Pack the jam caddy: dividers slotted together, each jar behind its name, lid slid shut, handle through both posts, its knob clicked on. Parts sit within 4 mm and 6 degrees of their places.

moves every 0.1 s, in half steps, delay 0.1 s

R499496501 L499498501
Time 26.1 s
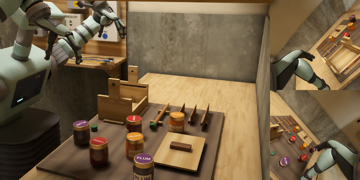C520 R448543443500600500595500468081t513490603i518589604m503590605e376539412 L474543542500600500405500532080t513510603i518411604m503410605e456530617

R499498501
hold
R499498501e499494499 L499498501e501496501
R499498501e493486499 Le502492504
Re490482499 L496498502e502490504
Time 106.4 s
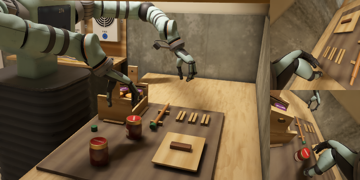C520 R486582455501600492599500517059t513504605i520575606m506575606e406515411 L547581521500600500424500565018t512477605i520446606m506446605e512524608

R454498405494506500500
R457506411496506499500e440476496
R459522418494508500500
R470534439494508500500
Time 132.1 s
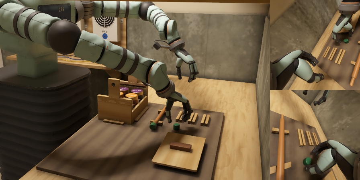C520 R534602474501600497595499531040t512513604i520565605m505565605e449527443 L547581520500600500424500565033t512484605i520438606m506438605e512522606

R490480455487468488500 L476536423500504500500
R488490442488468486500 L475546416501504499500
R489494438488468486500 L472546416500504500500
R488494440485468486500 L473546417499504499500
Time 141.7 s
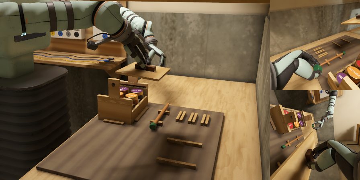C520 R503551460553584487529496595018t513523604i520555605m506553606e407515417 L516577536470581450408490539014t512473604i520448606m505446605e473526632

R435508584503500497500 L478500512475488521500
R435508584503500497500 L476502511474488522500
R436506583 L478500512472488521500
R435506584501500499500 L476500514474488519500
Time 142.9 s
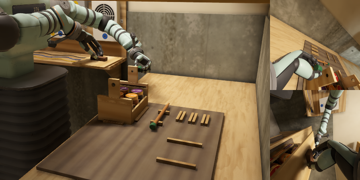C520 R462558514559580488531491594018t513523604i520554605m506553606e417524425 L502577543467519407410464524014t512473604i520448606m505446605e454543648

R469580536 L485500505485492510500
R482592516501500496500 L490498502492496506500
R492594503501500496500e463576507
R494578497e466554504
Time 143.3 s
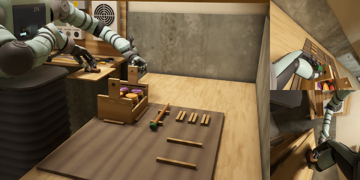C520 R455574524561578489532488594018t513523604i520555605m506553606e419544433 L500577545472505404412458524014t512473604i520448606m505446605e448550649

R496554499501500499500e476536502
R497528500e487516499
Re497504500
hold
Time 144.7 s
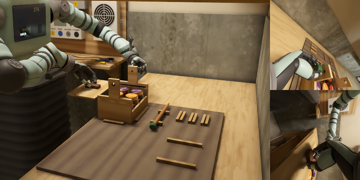C520 R455588523562578489533487593018t514523604i520555605m505552605e413553433 L499577544472505404412458524014t512473604i520448606m505446605e448550649

R521502489496496499500
R526500486
R529496486499498499500
R532496486e510472493
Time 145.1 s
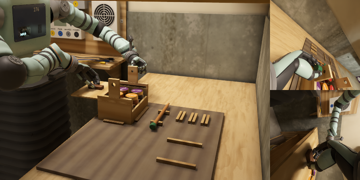C520 R459588522562577489531489594018t513523604i520554605m505552605e414550432 L499577544472505404412458524014t512473604i520448606m505446605e448550649

R536496485
R546496480
R557498477
R563496474
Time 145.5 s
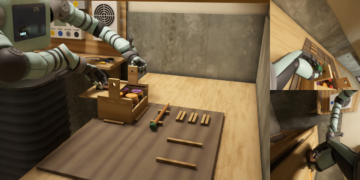C520 R468588518563577489531489595018t513523604i520554605m505552605e416544431 L499577544472505404412458524014t512473604i520448606m505446605e448550649

R560496474
R550496479
R539496485
R528496488
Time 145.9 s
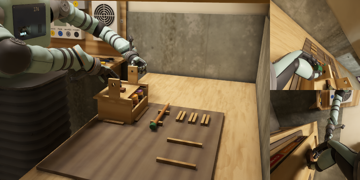C520 R481588513563577489531489595018t513523604i520554605m505552605e419538430 L499577544472505404412458524014t512473604i520448606m505446605e448550649

R520496491
hold
hold
hold
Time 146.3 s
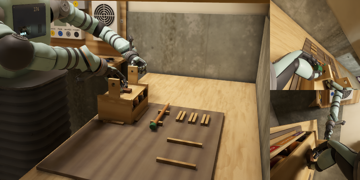C520 R486588511563577489531489595018t513523604i520555605m505552605e420536431 L499577544472505404412458524014t512473604i520448606m505446605e448550649

Rt500511497i499494498m500495498
Rt500504499i500498499m500498499
Rt500499500i500501500m500501500
Rt500499500i500501500m500502500
R499498499t500498500i500502500m500502500
Rt500498500i500502500m500503500
Rt500495500i500504500m500506500
Rt500497500m500506500
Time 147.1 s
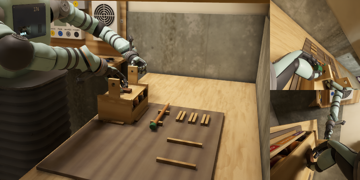C520 R486588511563577488531489595023t513521604i520557605m505555605e420536431 L499577544472505404412458524014t512473604i520448606m505446605e448550649

hold
hold
R499492499
R497474500501502501500
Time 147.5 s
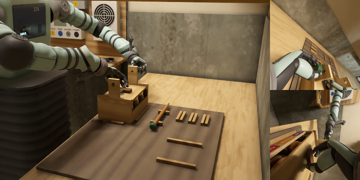C520 R486588511563577488531489595030t513518604i521561605m505561605e420536431 L499577544472505404412458524014t512473604i520448606m505446605e448550649

R499458499503506503500t499500500
R507462493507516507500e510474501 Li499509497m500507498
R517472488512526511500
R526486481513530515500
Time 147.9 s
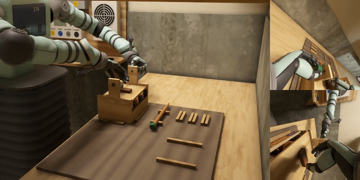C520 R487582511560579487537487592030t513518604i521561605m505561605e421532431 L499577544472505404412458524014t512473604i520448606m505446605e448550649

R532496475513532515500
R536500473515532514500
R536498473515532514500
R534498472513532512500
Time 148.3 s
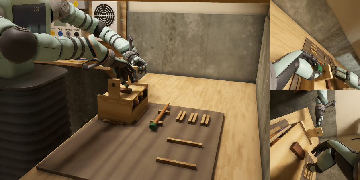C520 R494581506547587483559484579030t512518604i521561605m505561605e423532432 L499577544472505404412458524013t512473604i521448606m505446605e448550649

R534500472513532512500
R536500471515530514500
R536498471515530514500
R534500472513532515500 Lt503486495m499508496
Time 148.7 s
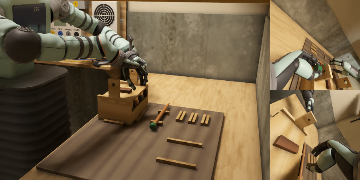C520 R502582500533593483578484561030t512518604i521561605m505561605e425532435 L499577544472505404412458524013t512473604i521448606m505446605e448550649

R534502472513532515500
R533502473513532512500
R530504476513532512500
R528510476513532512500
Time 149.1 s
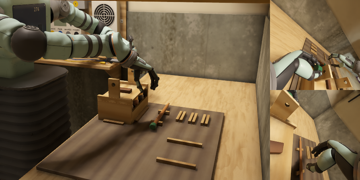C520 R510583494518598487592488538030t512518604i521561605m505561605e428532439 L499577544472505404412458524013t513474604i521448605m505447604e448550649

R525512479515530514500
R521516481515530514500 Lm500506498
R518520484513532512500
R514524485512532514500
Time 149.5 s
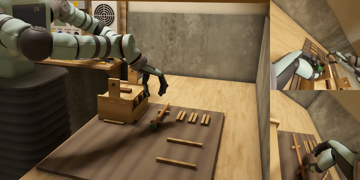C520 R516586489505600495599496514030t512518604i520561605m505561605e431533444 L499577544472505404412458524013t513474604i521448605m505447604e448550649

R512526487513532515500
R510530490515532514500e514508532
R505534491513532512500
R503536494513530512500
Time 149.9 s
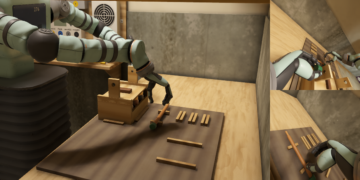C520 R519593487493600506599507489030t512518604i520561605m505561605e434535450 L499577544472505404412458524013t513474604i521448605m505447605e448550649

R498540496513530512500
R498532496512524511500
R497522497509518508500
R496510499
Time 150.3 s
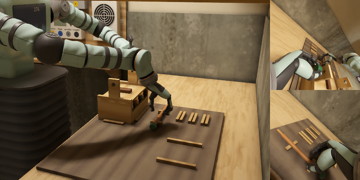C520 R519602487486597518593519470030t512518604i520561605m505561605e435539457 L499577544472505404412458524013t513474604i521448605m505447605e448550649

hold
R497498500500500500500
hold
hold
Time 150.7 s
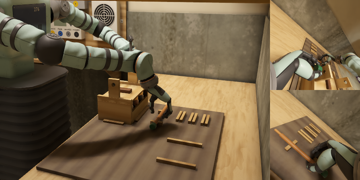C520 R519604487485597521592521466030t512518604i520561605m505561605e436540458 L499577544472505404412458524013t513474604i521448605m505447605e448550649

R496504499499502499500t500503500i499498500m500497500
R496514499t500505500i499496500m500495500
R496518499t500505500i500496500m500495500
R496516499t500505500i500496500m500495500
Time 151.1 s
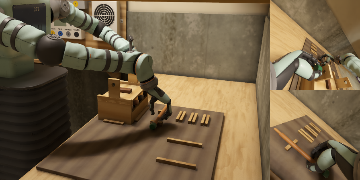C520 R519605487486597520591521465026t512520604i520559605m505558605e436541459 L499577544472505404412458524013t513474604i521448605m505447605e448550649

R497508500t500504500i500496500m500495500
Rt500504500i500496500m500495500
Rt500504500i500496500m500495500
Rt500504500i500496500m500495500
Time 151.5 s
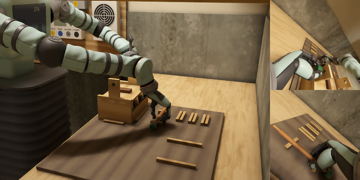C520 R519608487486597520591521465016t513525604i520554605m505552605e436542460 L499577544472505404412458524013t513474604i521448605m505447605e448550649

Rt500504500i500495500m500495500
Rt500499500i500495500m500500499
Rt500499500i500497500
Rt500506498i500499499m500496498
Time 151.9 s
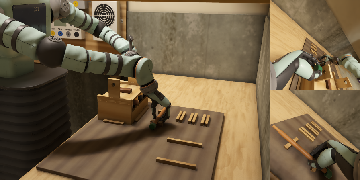C520 R519608487486597520591521465010t513527605i520550606m505550606e436542460 L499577544472505404412458524013t513474604i521448605m505447605e448550649

Rt501511497i499498498m500494498
Rt501512496i499497498m500493498
Rt501511497i499496499
Rt501510497
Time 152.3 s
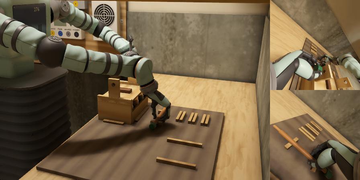C520 R519608487486597520591521465009t513528604i520550605m505549605e436542460 L499577544472505404412458524013t513474604i521448605m505447605e448550649

R497492500
R497470500
R496442499
R496416499499500499500
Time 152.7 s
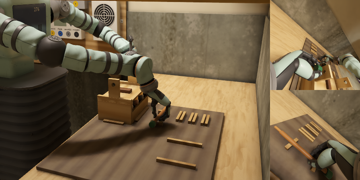C520 R519606487486597520591520465009t513528604i520550605m505549606e436541459 L499577544472505404412458524013t513474604i521448605m505447605e448550649

R496398499498500496500e503448470
R496388499498500496500e503442470
R493388496498500496500e501444473 Lt501486496i497509497
R481394482497500494500
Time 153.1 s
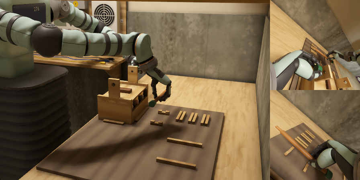C520 R519585487489598519592518465009t513528604i520550605m505549606e436531452 L499577544472505404412458524013t513474604i521448605m505447605e448550649

R466404463497500494500
R446434441498500496500
R432460426500500494500
R427478417498498496500
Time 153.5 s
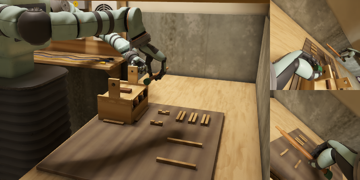C520 R512566479493598517593513464009t513528604i520550605m505549606e430521439 L499577544472504404412458524014t512474604i519448605m505447605e448550649

R425486416498498496500
R425488416498500496500
R425490416
R422490419499500499500
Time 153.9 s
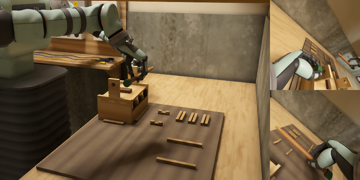C520 R497562461498599515593508465009t513528604i520550605m505549606e413519421 L499577544472505404412458524014t512474604i519448605m505447605e448550649

R417490425498500496500
R406492451498500496500
R399502482498500496500
R411532501498500496500
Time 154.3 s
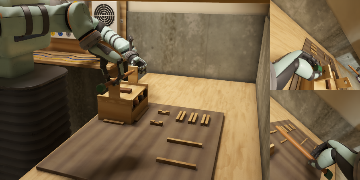C520 R479561447501599514593504465009t513528604i520550605m505549606e392516410 L499577544472505404412458524014t512474604i519448605m505447605e448550649

R432560511498500496500t499509497m500495498
R462566508498500496500
R486556503
R499532501
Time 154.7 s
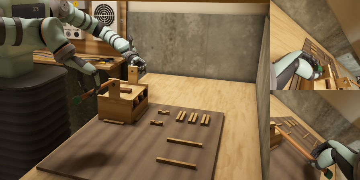C520 R464571448505599513593499464009t513528604i520550605m506549606e379518407 L499577544472505404412458524014t512474604i519448605m505447605e448550649

hold
R497498500
hold
hold
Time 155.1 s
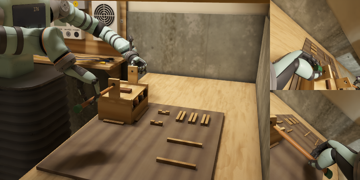C520 R464576448505599513593500464009t513528604i520550605m506549606e379521407 L499577544472505404412458524014t512474604i519448605m505447605e448550649

hold
hold
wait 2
R497496503
hold
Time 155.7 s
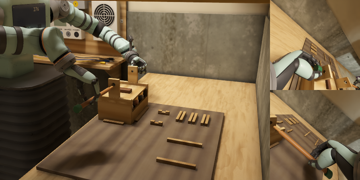C520 R464576448505599513593500464009t513528604i520550605m506549606e379521407 L499577544472505404412458524014t512474604i519448605m505447605e448550649

R499498501
hold
hold
R502498507503498500500
R505498515504496498500
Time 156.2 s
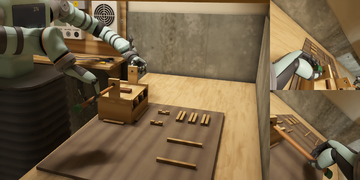C520 R464576448505599513594500465009t513528604i520550605m506549606e380521407 L499577544472505404412458524014t512474604i519448605m505447605e448550649

R508498521504496498500
R508498524
R508498527
R508498529
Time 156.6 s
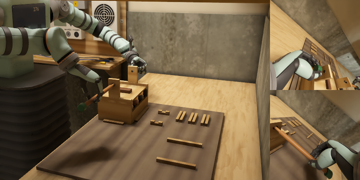C520 R466576453505599516594500467009t513528604i520550605m506549606e382523408 L499577544472505404412458524014t512474604i519448605m505447605e448550649

R506496525
R505496518
R500498511t501510497
hold
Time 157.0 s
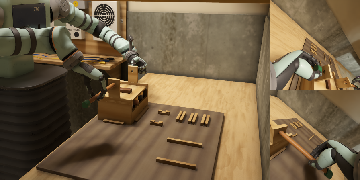C520 R468576458505599515594500467009t513528604i520550605m506549606e387525409 L499577544472505404412458524014t512474604i519448605m505447605e448550649

hold
hold
R505498515e516500504
R510500534501498499500
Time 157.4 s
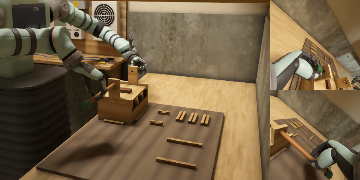C520 R468576458505599515594500467009t513528604i520550605m506549606e387525409 L499577544472505404412458524014t512474604i519448605m505447605e448550649

R516498553
R522498567500500500500
R526496574
R526496574
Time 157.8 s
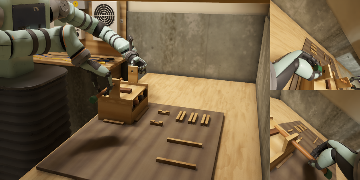C520 R473576471506599516594500467009t513528604i520550605m506549606e397528413 L499577544472505404412458524014t512474604i519448605m505447605e448550649

R520496563
R514496549
R507498528
hold
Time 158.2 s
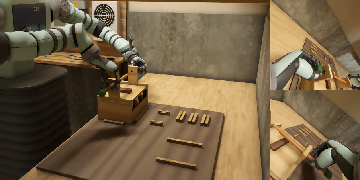C520 R477576483506599516595500467009t513528604i520550605m506549606e410532421 L499577544472505404412458524014t512474604i519448605m505447605e448550649

hold
hold
hold
hold
hold
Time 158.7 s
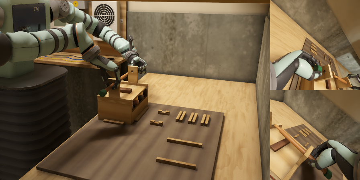C520 R478576484506599516595500467009t513528604i520550605m506549606e411532422 L499577544472505404412458524014t512474604i519448605m505447605e448550649

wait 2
Rt500505499i500498499m499497499
Rt499500500i500499500m500499500
Rt500499500i500501500m500501500
Rt500499500i500502500m500502500
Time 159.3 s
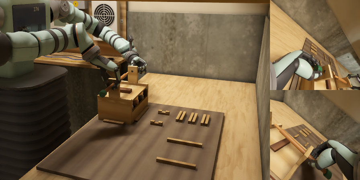C520 R478576484506599516595500467010t513527605i520550605m506549606e411532422 L499577544472505404412458524014t512474604i519448605m505447605e448550649

Rt500498500i500503500m500503500
Rt500497500i500503500m500503500
Rt500492500i500508500m500509499
Rt500490500i500510500m500511499
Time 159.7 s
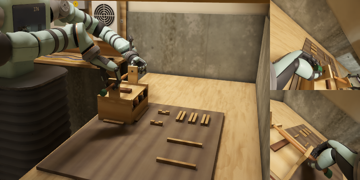C520 R478576484506599516595500467015t513525605i520553605m506552606e411532422 L499577544472505404412458524014t512474604i519448605m505447605e448550649

Rt500492500
Ri500505500
hold
hold
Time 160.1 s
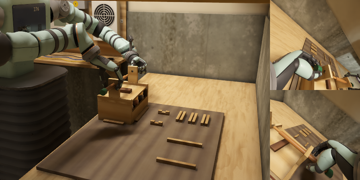C520 R478576484506599516595500467034t513516605i520562605m506563605e411532422 L499577544472505404412458524014t512474604i519448605m505447605e448550649

hold
hold
R497486497
R497468497
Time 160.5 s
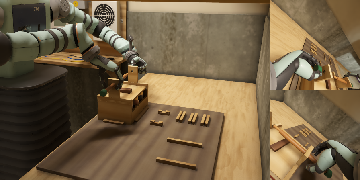C520 R478576484506599516595500467035t513515605i520563605m506563605e411532422 L499577544472505404412458524014t512474604i519448605m505447605e448550649

R499452504506500497500 Lt501485496i499509497
R503440517515502495500
R510454536520502494500
R519488559521502492500
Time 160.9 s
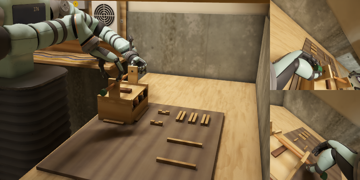C520 R478567485508597521594500467035t513515605i520563605m506563605e411527421 L499577544472505404412458524014t511474605i520449605m505447605e448550649

R525514576522502491500
R525520578521502492500
R522518570520500494500
R516512550514500494500
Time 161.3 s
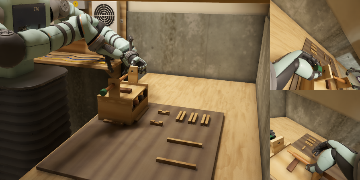C520 R484568501513592536594500465035t513515605i520563605m506563605e418534428 L499577544472505404412458524013t511474605i520449605m505446605e448550649

R507506531510502495500
R499502513
hold
hold
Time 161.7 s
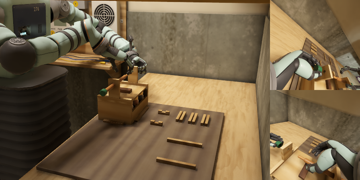C520 R486570509516589543594500465035t513515605i520563605m506563605e421539433 L499577544472505404412458524013t511474605i520449605m505446605e448550649

hold
R499510499497498500500t500506500i500495500m500495500e506512500
R499522499496498502500
R499526499496498502500t500506500i500495500m500495500
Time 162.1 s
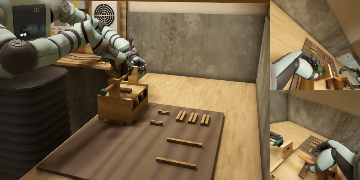C520 R486573509515590542594500465031t513518605i520561605m506561605e421540433 L499577544472505404412458524013t511474605i520449605m505446605e448550649

R497520500497498500500t500505500i500495500m500495500
R494512500t500505500i500495500m500495500
Rt500504500i500495500m500495500 L496496499t503485495m500507497
Rt500504500i500494500m500495500
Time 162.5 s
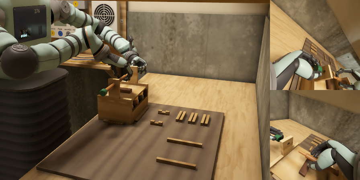C520 R486577509514590541594500466018t513524605i520555605m506555605e421543434 L499577544472505404412458524013t511474605i520449605m505446605e449550650

Rt500505500i500494500m500495500
Rt500505500i500494500m500495500
Rm500495500
Rt500502499i499498499m500499499
